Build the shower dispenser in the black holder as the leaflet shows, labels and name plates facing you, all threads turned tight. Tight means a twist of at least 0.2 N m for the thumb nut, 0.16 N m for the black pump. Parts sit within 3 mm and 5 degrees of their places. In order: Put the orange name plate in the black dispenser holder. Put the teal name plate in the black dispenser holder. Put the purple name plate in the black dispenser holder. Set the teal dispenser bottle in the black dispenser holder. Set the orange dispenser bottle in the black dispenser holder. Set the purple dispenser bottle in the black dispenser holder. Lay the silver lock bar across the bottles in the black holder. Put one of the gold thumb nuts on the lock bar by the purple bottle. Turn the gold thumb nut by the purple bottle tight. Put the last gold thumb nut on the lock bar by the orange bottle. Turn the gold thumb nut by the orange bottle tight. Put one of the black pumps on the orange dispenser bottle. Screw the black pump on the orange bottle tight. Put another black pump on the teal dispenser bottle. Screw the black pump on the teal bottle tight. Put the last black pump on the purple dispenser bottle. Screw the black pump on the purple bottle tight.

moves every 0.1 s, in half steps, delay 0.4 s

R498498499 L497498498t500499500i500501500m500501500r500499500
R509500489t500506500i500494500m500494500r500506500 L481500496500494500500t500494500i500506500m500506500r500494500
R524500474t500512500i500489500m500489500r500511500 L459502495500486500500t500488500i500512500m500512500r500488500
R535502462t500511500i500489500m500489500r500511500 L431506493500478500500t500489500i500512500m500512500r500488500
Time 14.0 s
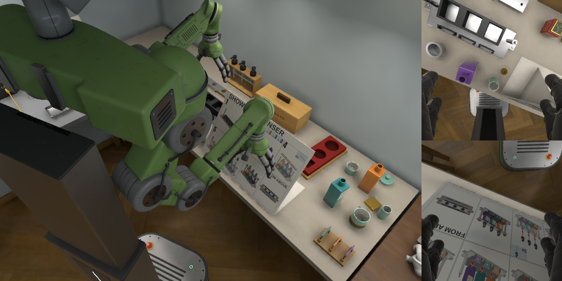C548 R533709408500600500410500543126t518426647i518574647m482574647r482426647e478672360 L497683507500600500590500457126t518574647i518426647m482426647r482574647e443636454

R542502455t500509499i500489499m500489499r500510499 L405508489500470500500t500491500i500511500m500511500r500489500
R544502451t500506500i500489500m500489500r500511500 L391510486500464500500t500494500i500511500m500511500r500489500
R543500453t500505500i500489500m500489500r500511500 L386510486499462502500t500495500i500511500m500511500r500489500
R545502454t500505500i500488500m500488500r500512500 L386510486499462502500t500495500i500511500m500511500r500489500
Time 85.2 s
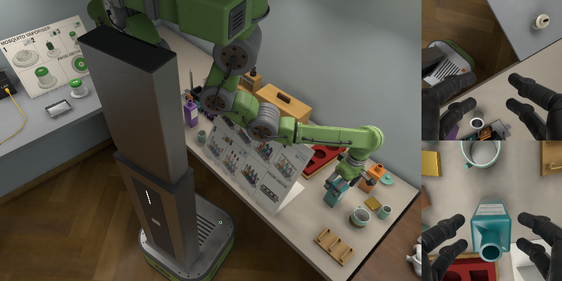C548 R614727398500600501416500447064t518460647i518540647m482540647r482460647e539664415 L389695537500600500487500599040t518528647i518472647m482472647r482527647e432658479

Rt500505500i500495500m500495500r500505500
Rt500501500i500495500m500495500r500505500
R498500499i500499500m500499500r500505500
Rt500508498i500490498m500490498r500510498
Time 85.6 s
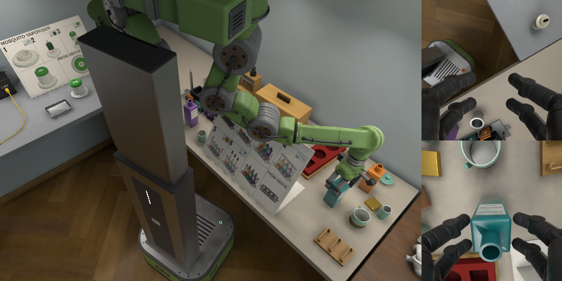C548 R614727398500600501416500447051t518467647i518534647m482534647r482466647e539664415 L389695537500600500487500599040t518528647i518472647m482472647r482527647e432658479

Rt500521494i500473491m500473491r500528491
Rt500532487i500457480m500457480r500542480
Rt500534485i500454477m500455477r500545477
Ri500455477
Rt500532486
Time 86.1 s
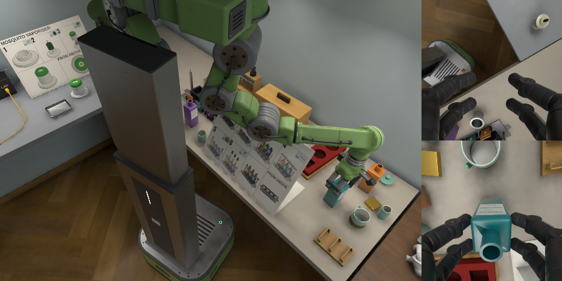C548 R614727398500600500416500447045t518469647i518530647m482530647r482470647e539664415 L389695537500600500487500599040t518528647i518472647m482472647r482527647e432658479

Rr500543478
hold
R500486500
R500464500500502500500
R498434499500506500500
R497410501500512500500
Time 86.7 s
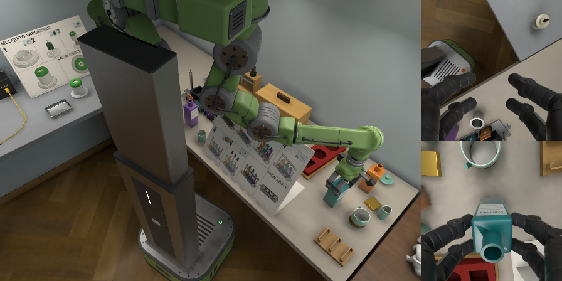C548 R614728398500600500416500447041t518472646i518529646m482529646r482472646e539665415 L389695537500600500487500599040t518528647i518472647m482472647r482527647e432658479

R498394506500518500500
R498388510500520500500
R498402529500520500500
R500430558501522503500
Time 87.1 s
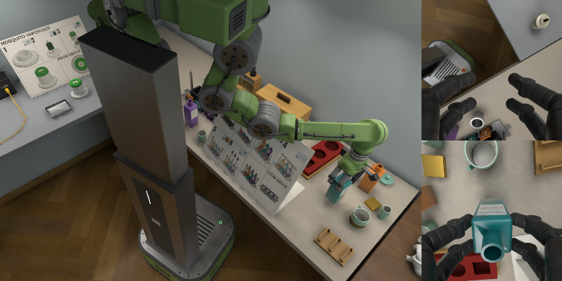C548 R614718398500600500414500449041t518472646i518529646m482529646r482472646e539662415 L389695537500600500487500599040t518528647i518472647m482472647r482527647e432658479

R496458584501522503500
R490480601499520502500
R483494607500518500500
R479500607502518501500
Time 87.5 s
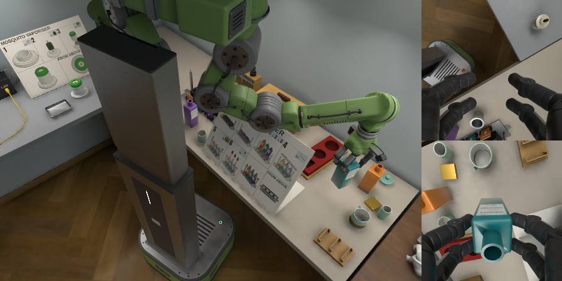C548 R613697402501600500407501462041t518472646i518529646m482529646r482472646e539654416 L389695537500600500487500599040t518528647i518472647m482472647r482527647e432658479

R474500608502518501500
R472498607502518501500
R469498604502518501500
R463498604502518501500
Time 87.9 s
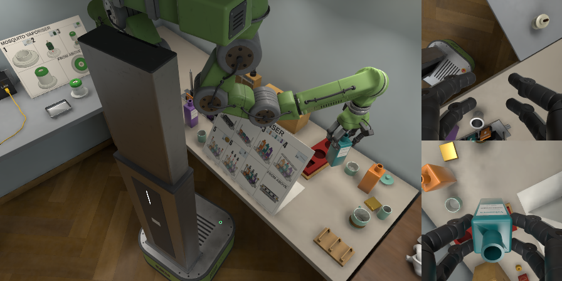C548 R611694424501600499403501476041t518472646i518529646m482529646r482472646e538653421 L389695537500600500487500599040t518528647i518472647m482472647r482527647e432658479

R457498602502518501500
R453498598502518501500
R449498596502518501500
R443498594502518501500
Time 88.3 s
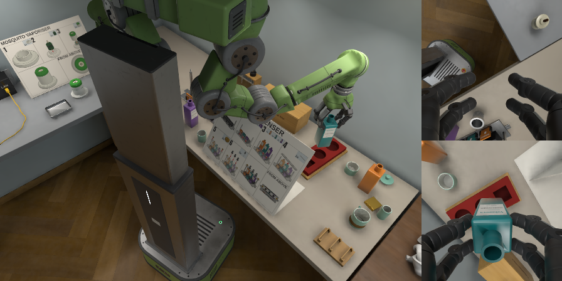C548 R605694447501600499401500490041t518472646i518529646m482529646r482472646e535656426 L389695537500600500487500599040t518528647i518472647m482472647r482527647e432658479

R438498590502518501500
R434498584502518501500
R428498582502518501500
R424498578502518501500
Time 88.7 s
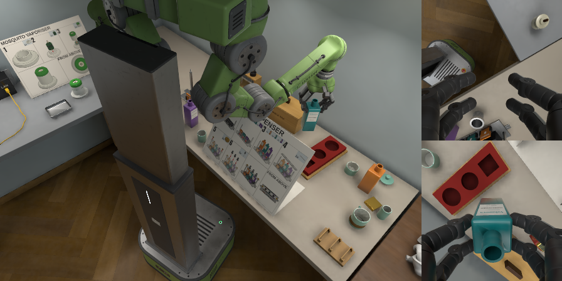C548 R595694468501600499400501503041t518472646i518529646m482529646r482472646e533658431 L389695537500600500487500599040t518528647i518472647m482472647r482527647e432658479

R419498574502518501500
R416498569502518501500
R413498566501518503500
R412498563503518503500
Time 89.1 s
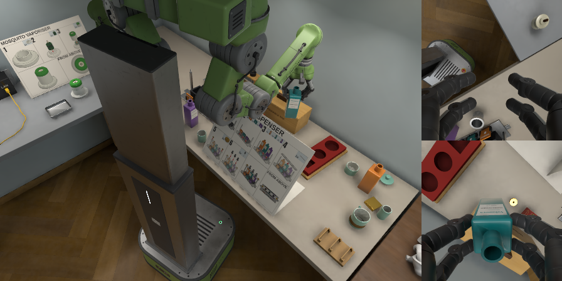C548 R580694487501600499401501517041t518472646i518529646m482529646r482472646e530659435 L389695537500600500487500599040t518528647i518472647m482472647r482527647e432658479

R409498560502518501500
R408496557502518501500
R406498556501518503500
R407498555501518503500
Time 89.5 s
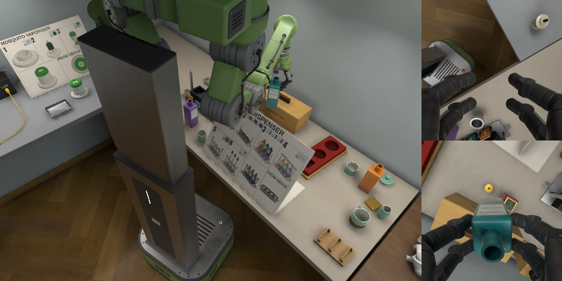C548 R562694502501600499405501530041t518472646i518529646m482529646r482472646e527659439 L389695537500600500487500599040t518528647i518472647m482472647r482527647e432658479

R405498554502518501500
R404496551502518501500
R403496549502518501500
R403498547501518503500
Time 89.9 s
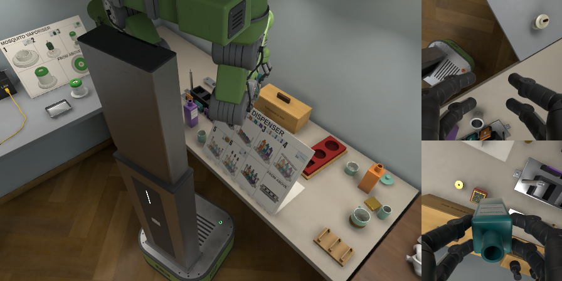C548 R543694515501600499410501543041t518472646i518529646m482529646r482472646e523659445 L389695537500600500487500599040t518528647i518472647m482472647r482527647e432658479

R403498547501518503500
R402496544502518501500
R406508539504518501500
R415528532504520501500
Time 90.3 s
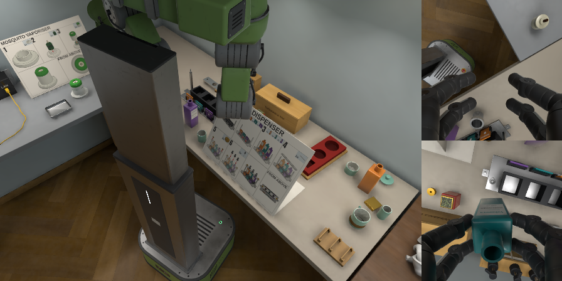C548 R522694526501600499417501555041t518472646i518529646m482529646r482472646e518659454 L389695537500600500487500599040t518528647i518472647m482472647r482527647e432658479

R438552522501520503500
R466574511501520503500
R489576502502514501500
R501556498504508501500
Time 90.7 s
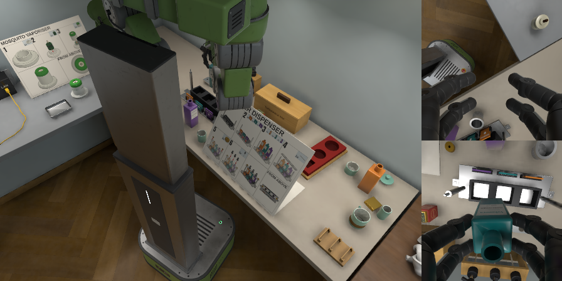C548 R501696536501600499425501566041t518472646i518529646m482529646r482472646e511660463 L388695537500600500487500599040t518528647i518472647m482472647r482527647e432658479

R503532497
hold
hold
R501498498
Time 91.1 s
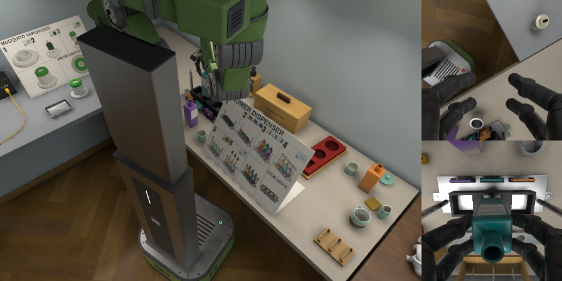C548 R494711538501600499434502575041t518472646i518529646m482529646r482472646e507668466 L388695537500600500487500599040t518528647i518472647m482472647r482527647e432658479

hold
R501500496
R502506494
R500506494
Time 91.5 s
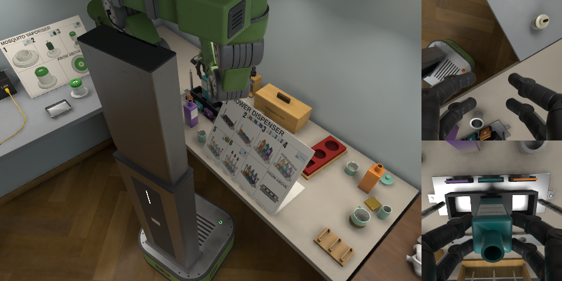C548 R494714538500600500434500576041t518472646i518529646m482529646r482472646e507670465 L388695537500600500487500599040t518528647i518472647m482472647r482527647e432658479

R500502496
hold
hold
hold
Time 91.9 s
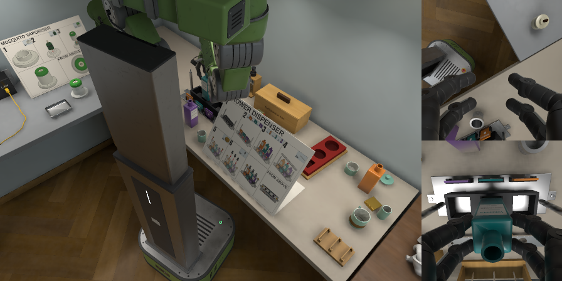C548 R494715538500600500434500575041t518472646i518529646m482529646r482472646e508670464 L388695537500600500487500599040t518528647i518472647m482472647r482527647e432658479

hold
hold
R502496494
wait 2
R501498498
hold
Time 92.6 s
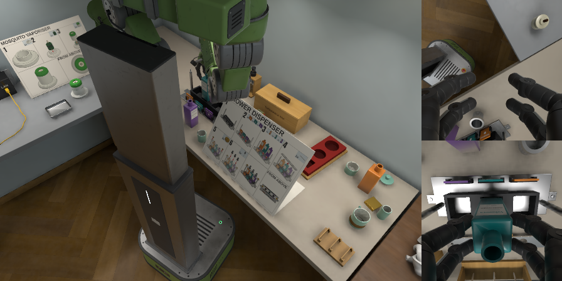C548 R494715538500600500434500575041t518472646i518529646m482529646r482472646e507671464 L388695537500600500487500599040t518528647i518472647m482472647r482527647e432658479

hold
R499498497501500503500t500531487i500454476m500455477r500543479
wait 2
R501498498
hold
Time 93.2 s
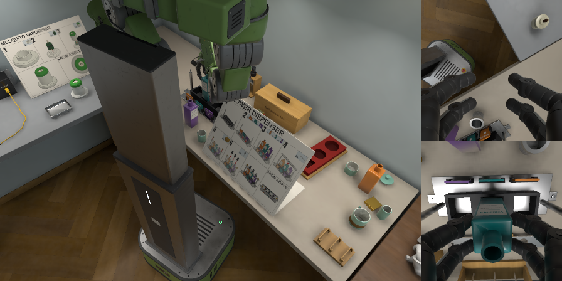C548 R494715538500600500434500575041t518472646i518529646m482529646r482472646e508671464 L388695537500600500487500599040t518528647i518472647m482472647r482527647e432658479

hold
R501502498
R501506498
hold
R500500496
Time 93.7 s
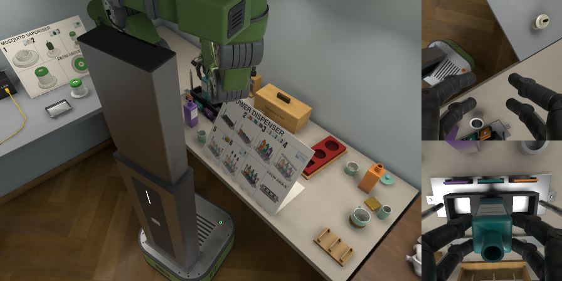C548 R494715538499600501434499575041t518472646i518529646m482529646r482472646e508671464 L388695537500600500487500599040t518528647i518472647m482472647r482527647e432658479

hold
hold
R501510496
R501524496
